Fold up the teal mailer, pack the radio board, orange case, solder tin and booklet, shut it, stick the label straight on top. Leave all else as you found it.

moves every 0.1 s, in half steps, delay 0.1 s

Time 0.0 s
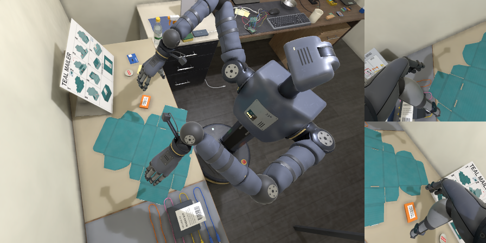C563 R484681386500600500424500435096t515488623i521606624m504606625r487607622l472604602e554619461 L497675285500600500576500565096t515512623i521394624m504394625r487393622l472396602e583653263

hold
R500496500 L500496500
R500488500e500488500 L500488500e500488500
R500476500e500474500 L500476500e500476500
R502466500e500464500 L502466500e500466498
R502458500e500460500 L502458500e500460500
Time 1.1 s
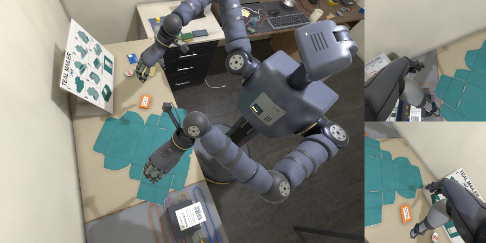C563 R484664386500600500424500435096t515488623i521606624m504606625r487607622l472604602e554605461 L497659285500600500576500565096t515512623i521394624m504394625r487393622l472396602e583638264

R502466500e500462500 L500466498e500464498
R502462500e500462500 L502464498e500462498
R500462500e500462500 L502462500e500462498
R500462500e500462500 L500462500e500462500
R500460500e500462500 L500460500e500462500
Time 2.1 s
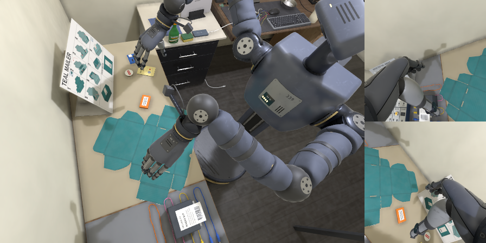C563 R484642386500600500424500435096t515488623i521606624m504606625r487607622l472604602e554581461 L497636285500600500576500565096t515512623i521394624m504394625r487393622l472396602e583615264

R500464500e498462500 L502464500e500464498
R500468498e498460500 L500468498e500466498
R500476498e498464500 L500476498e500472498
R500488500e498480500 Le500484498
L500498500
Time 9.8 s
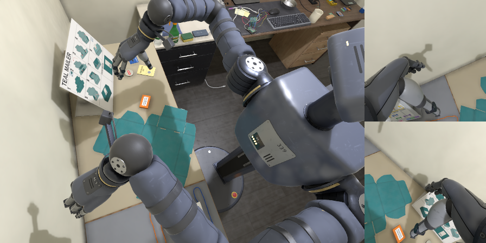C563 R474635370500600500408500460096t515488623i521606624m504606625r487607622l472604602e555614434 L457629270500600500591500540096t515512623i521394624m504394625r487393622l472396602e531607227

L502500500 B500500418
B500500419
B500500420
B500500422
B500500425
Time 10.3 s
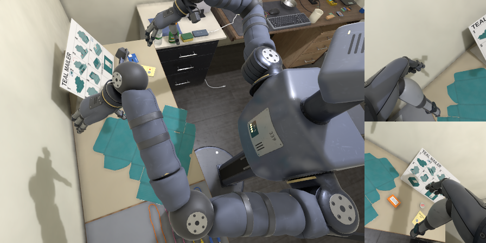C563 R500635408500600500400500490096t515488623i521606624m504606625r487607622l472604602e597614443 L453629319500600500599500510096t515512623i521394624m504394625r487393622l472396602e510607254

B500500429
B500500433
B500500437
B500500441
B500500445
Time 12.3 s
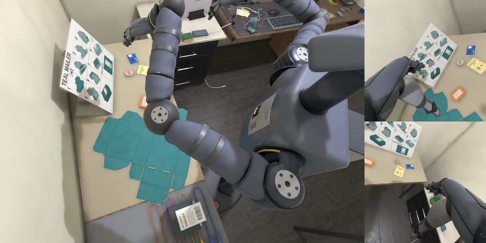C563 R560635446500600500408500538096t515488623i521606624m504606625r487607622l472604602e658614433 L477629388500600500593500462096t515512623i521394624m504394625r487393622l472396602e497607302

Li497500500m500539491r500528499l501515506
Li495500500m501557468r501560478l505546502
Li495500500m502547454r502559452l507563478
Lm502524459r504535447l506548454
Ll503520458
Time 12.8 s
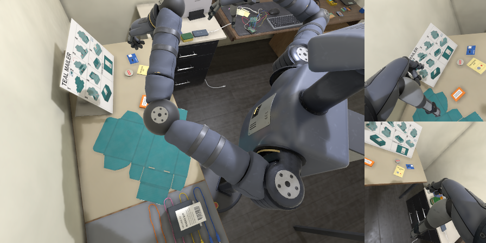C563 R560635445500600500408500538096t515488623i521606624m504606625r487607622l472604602e658614433 L477629388500600500593500462073t515512623i516395624m505454588r490458589l477453595e497607302

Ll500500479
Lm500500498l500498494
Lr500500499l500499497
Ri499500500m500496500 Ll501500498
Ri497500500m500476497r500484501l500495502
Ri496500500m501449480r500456492l502471507 Ll501501499
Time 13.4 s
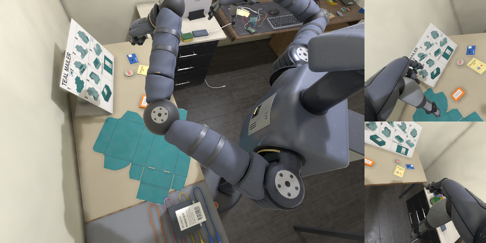C563 R560635445500600500408500538096t515488623i520606624m504599625r487603622l472603603e658614433 L477629388500600500593500462072t515512623i515395624m506457574r490460566l479460560e497607302

Ri495500500m502445456r502438465l506442491
Rm502465456r503452448l507441463
Rm501487472r503477457l505466455
Rr501496479l501493468
Rm500499495l500501487
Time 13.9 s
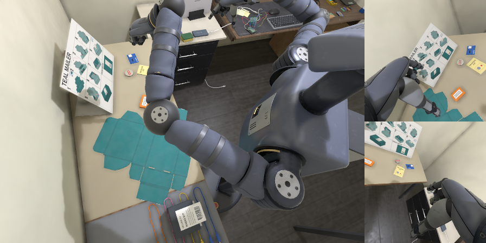C563 R560635445500600500408500538072t515488623i515605624m506544578r490540572l479538568e658614433 L477629388500600500593500462072t515512623i515395624m506457574r490460566l479461560e497607302

Rr500501496l500500494
hold
R490506496502496500500r500500498 L496508489t500494502i500512502
R469522489504488503500r500500499 L485528467498502498500t500488501i500517498e480504462
R444538481506478503500 L474548447i500516496e469514438
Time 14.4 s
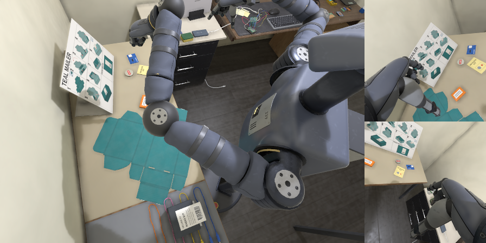C563 R558636445499600501407499536072t515488623i515605624m506544574r490540567l478539559e657614434 L476630386500600500592500462066t515510624i515401625m506457574r490460566l479461560e496607301

R424552472510470504500 L467554440499502496500t500489499i500512487e470528434
R412562466511466506500 L467554440499502496500t500491495i501512485e474534437
R413568460511464506500 L469552440499502496500t500489489
R420568457511464506500 L473554443499502496500t500488483i500503494
R425568450509466507500 L473554443497504495500t500490486i500501498
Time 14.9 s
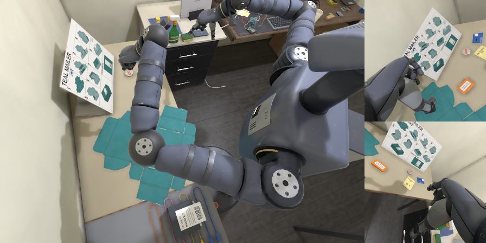C563 R536652436494599509400494506072t515488623i515605624m506544574r490540566l478539559e644612441 L468645370504600499592496460035t516490617i516423608m506457574r490460566l479461560e489614284

R428568442509466507500 L471552441t500496499i501505498m500500499r500500499l500500499
R433568435511466506500 L471552441498502498500t499503502i500501500m500500501r499500500l500499500
R438568429511468506500 L471554441499502496500t500497498i500502500m500499500r499500500
R447568425509470506500 L471554441499502496500t501490494i501505499m500500498r500499498l500500498
R454566420507472505500 L471552441499502496500t501498496i500498500m500500499r501500500l500501500
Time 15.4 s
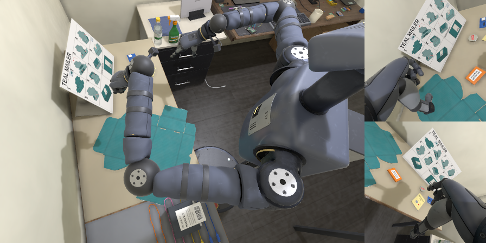C563 R517671419485598515404490473072t515488623i515605624m506544574r490540566l478539559e624616447 L460660354507600497590492458027t515483609i516426607m506456574r489460566l479460560e487624267

R461564415507472505500e427528503 L473552443499504496500m500500501
R467562412507474505500e429530499 L473552443498504498500l500500501
R472560406507476505500e428538493 L471552441498502498500m500500501
R477560403507476505500e429546487 L471552441499502496500
R481558404507474505500e430548481 L471552441499502496500
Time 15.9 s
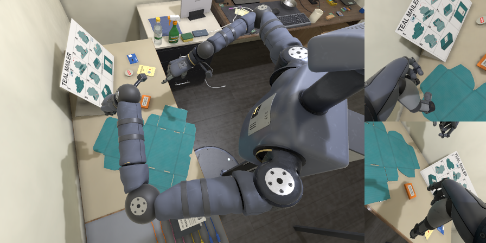C563 R507689395477596517415488449072t515488623i515605624m506544574r490540566l478539559e603625447 L452675337510599495589489455028t516483606i516424607m506456574r491460566l478461559e488632251

R485556402507474505500 L473554441496502497500
R490552399507474505500 L473554443496502497500
R494548398509472506500 L471552443498502498500
R500546397509468506500 L471552441499504496500
R507542394510468504500 L471552441
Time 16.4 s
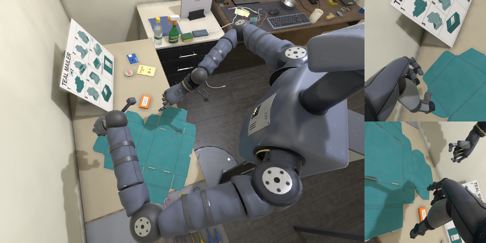C563 R504703367468593518432490428072t515488623i515605624m506544574r490540566l478539559e584639439 L445690321513599492587485454028t516483606i516423607m506456574r491460566l478461559e492637240

R515536393509466506500e442534456 L471552443498502498500
R523530392509464506500e442528454 L473554443498502498500
R529524393511462506500e445526451 L473554441498502498500
R531522396511464506500e446524447 L472552445498502498500
R529524405509468506500 L475548452498502498500
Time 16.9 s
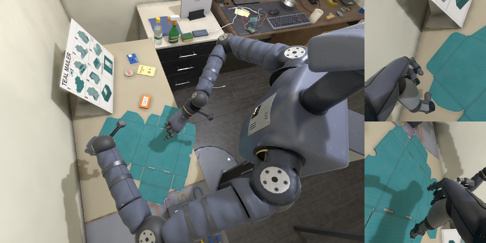C563 R510713334457589514463497407072t515488623i515605624m506544574r490540566l478539559e565650423 L436706303516598490585481452028t516483606i516423607m506456574r491460566l478461559e496641232

R524530423507472505500 L482546463500502498500
R518538448504480503500 L486544471500502498500
R511548471502490500500 L489544480
R506556491 L494546487
R502556498 L496546489
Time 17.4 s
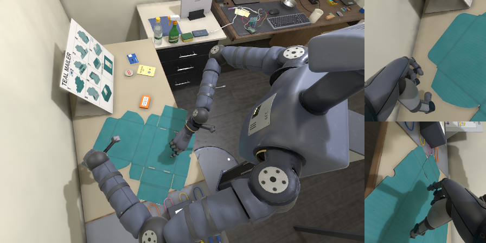C563 R514723321453588511478500402072t515488623i515605624m506544574r490540566l478539559e560656414 L432718295518598490584479450028t516483606i516423607m506456574r491460566l478461559e497644232

R504548499 L497542493
R506536499 L500532498
R506524503 L500516500
Rt505503501i505501500
Rt507503502 L496504501
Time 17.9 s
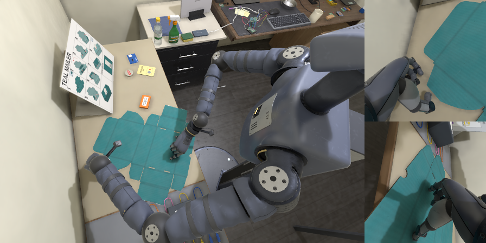C563 R515730320452587510478499402074t509485622i510605623m506544574r490540566l478539559e564663411 L432726294517598490584480450028t516483606i516423607m506456574r491460566l478461559e498648234

R499520506t508504502i507501501
Rt510505503i508501501
Rt511506503i509501501 L498500500
Rt512506503i510500501 L498502500
R501526504t512506503 L498516500498500498500
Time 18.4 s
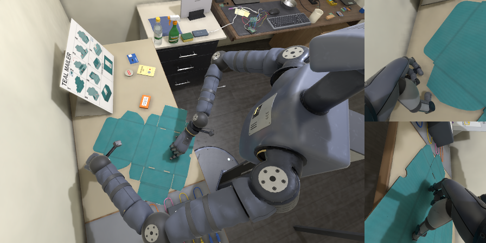C563 R515730320451587510478499402074t511485622i512605623m506544574r490540566l478539559e564663411 L432726294517598490584480450028t516483606i516423607m506456574r491460566l478461559e498649234

R503530505t512507503i510501501 L500532498
R503532507t513508503 L502534498
Ri511501500 L505526497500498500500e502504500
Rt515509503 L507516497
Ri512500501 L509508497i500500501
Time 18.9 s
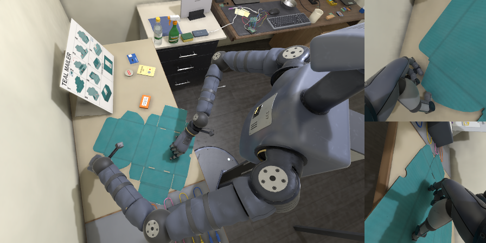C563 R515730320451586510478499402075t511485622i513606623m506544574r490540566l478539559e564663411 L434732294518598489585479451028t516483606i516423607m506456574r491460566l478461559e499651236

Rt516510503 L513506496
Rt517511503i512499501 L515506494
Rt517511504i512499501 L513508496i500503501
Rt517512504i512498501 L509508495
Rt518513504i512496502 L507508497i501507500
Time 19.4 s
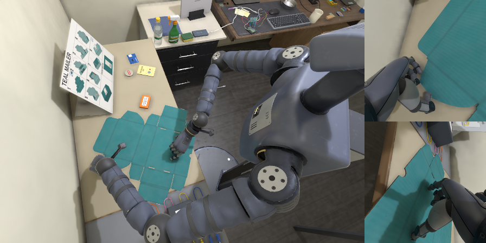C563 R514730320451586510478499402075t513485622i514606623m506544574r490540566l478539559e564663411 L436732294517598490585480451031t516483606i515418608m506456574r491460566l478461559e500650233

Rt518513504i512495503 L507506497i501509499
Rt518513504i512493503 Li502510499
Rt518514504i511491503 Li502511498
Ri511490503 Li502512498
R507536505503500494500t517515504i510489503 L506506499i502513497
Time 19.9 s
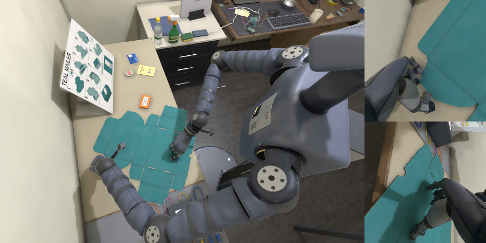C563 R514730320451586509479498402075t514485622i516606623m506544574r490540566l478539559e564663412 L436732293517598490585480452030t516483606i515419609m506456574r491460566l478461559e500650233

R507536505t518516504i510488504 L506498499i502513497
Rt518517504i510486504 L508490499i502514497
Rt518518504i509486504 L510478500i502514496
Rt518519504 L514470500
L520464501i503514495
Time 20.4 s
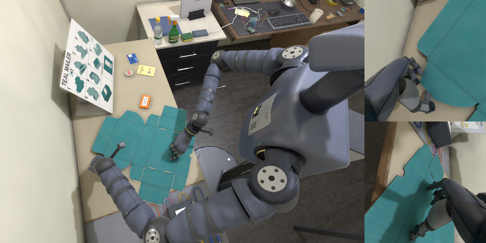C563 R514729320451586508480498402075t515484622i516605624m506544574r490540566l478539559e564662412 L436727293517598489585480452029t516483606i516421609m506456574r491460566l478461559e500649231

Rt518520505i508486504 L524462500
Rt518521505 L531462499i503515495
Rt518522505 L537464498
Rt518522505 L541468496
Rt518523505 L543474497
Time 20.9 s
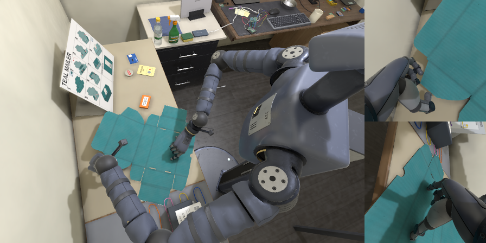C563 R514729320451587508480498402075t515485622i516605624m506544574r490540566l478539559e564662412 L440715292517598490586480453027t516483606i516424606m506456574r491460566l478461559e501643224

Ri507486504 L541480496
Rt518524505 L539486498e505484479
L531496499i501505501
L518504501i500501503
Ri507486504 L493508505i499498504
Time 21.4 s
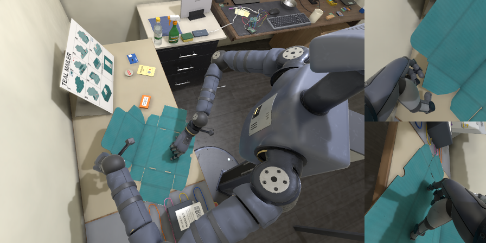C563 R515729320450586509480498402074t515485622i516605624m506544574r490540566l478539559e564662412 L448707290517598490586480452023t516483606i518433603m506456574r491460566l478461559e503639217

L468510511i499496505
Rt518524505 L451532515i499495504
L439556515i499495502
Ri506485504 L446582510i499495500
Ri506485504 L458594508
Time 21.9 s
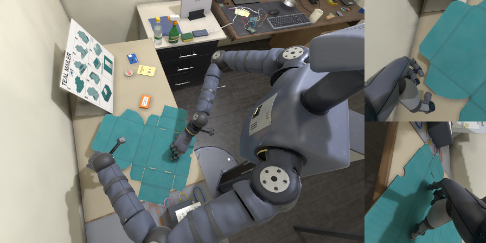C563 R515729320451586509479499402074t515486622i516606624m506544574r490540566l478539559e563662412 L438716293519598489585479451026t516483606i516427608m506456574r491460566l478461559e499643226

L475580504i500498499
Rt519524504 L488554500
L501532496i500499500
L513516496
Rt519525504 L521508493e505494479
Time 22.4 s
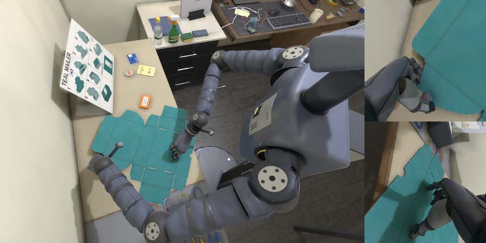C563 R515729320451586509480499402074t514486622i516606624m506544574r490540566l478539559e563662412 L435731294518598489585479451027t516483606i516424607m506456574r491460566l478461559e499650235

L523504494
L521488497
L520470501
L520450503
L527436506
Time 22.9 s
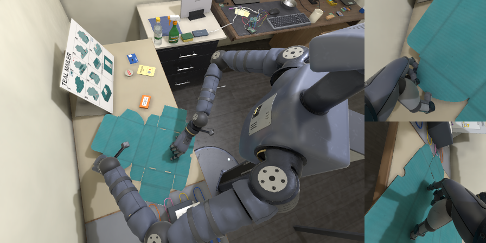C563 R515729320451587509480499402074t514486622i515606624m506544574r490540566l478539559e563662412 L441724293518598489585479452029t516483606i516421608m506456575r491460566l478461559e501647227

Rt520526505 L540424504i501503499
L552416502i501504498
Ri506486504 L565420498500506498500i501505498
L574426492501510496500i501506497
L581438485501516496500i501506498e525458447
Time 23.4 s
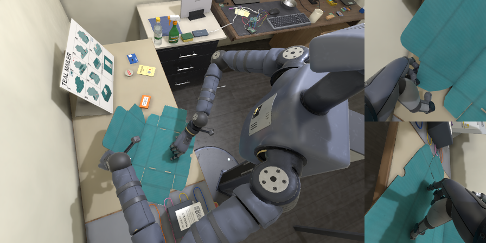C563 R515729320451586509480499402073t515486622i515606624m506544574r490540566l478539559e563662412 L455704292517598489584479450028t516483606i516422608m506457574r491460566l478461559e504639216

L582448479500522498500
L572464477500520498500
Rt520524504i506485504 L557478483500516498500
L530492491
L507500497500504498500
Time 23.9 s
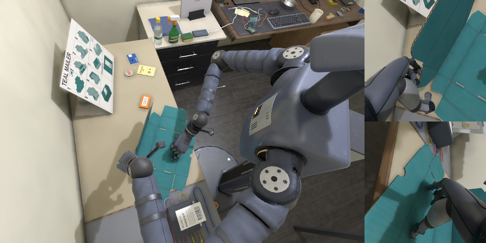C563 R515729320451586509480499402073t515487622i515606623m506544574r490540566l478539559e563662412 L475693287516598487575479438027t516483606i516425607m506456574r491460566l478461559e512630203

Li500502499
Li500501500
hold
hold
L490506496502516500500i500501500
L485508492504538503500i500501500
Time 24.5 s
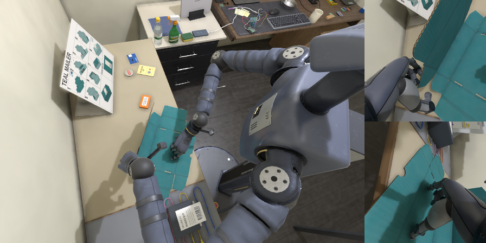C563 R515729320451586509480499402074t515486622i515606623m506544574r490540566l478539559e563662411 L475693287516598487574479436027t516483606i516425607m506456574r491460566l478461559e513630202

L482512489505550505500i500499500
L477516490507556505500
L475520494510558504500
L474522498512556504500
L471528502512556504500
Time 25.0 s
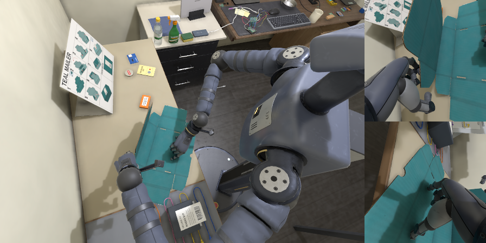C563 R515729320451586509480499402074t515486622i515606623m506544574r490540566l478539559e563662412 L470695285506599487539486409028t516483606i516424607m506456574r491460566l478461559e514629201

L468534507510558502500i500501501
L465542515510558502500
L464550523510558502500
Rt520525504 L465564527506546501500e463542567
L469578531500532500500e466540572
